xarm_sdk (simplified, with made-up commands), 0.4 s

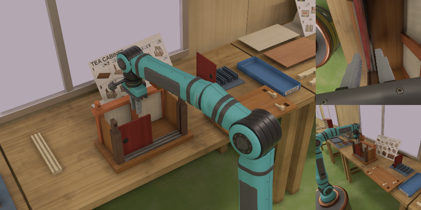R 620 205 1037, 0 -1 -100, 98 22 0, 24. Base. Camera -668 596 2042, 75 -28 -59, -38 -92 -5
arm.set_servo_cartesian([619.7, 205.0, 1037.5, -180.0, 0.4, 102.7])
arm.set_gripper_position(189)
base.move(0.0, 0.0, 0.0)

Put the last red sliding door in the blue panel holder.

arm.set_servo_cartesian([609.4, 227.6, 1030.3, -179.8, -0.1, 99.2])
base.move(-0.1, 0.1, 0.0)
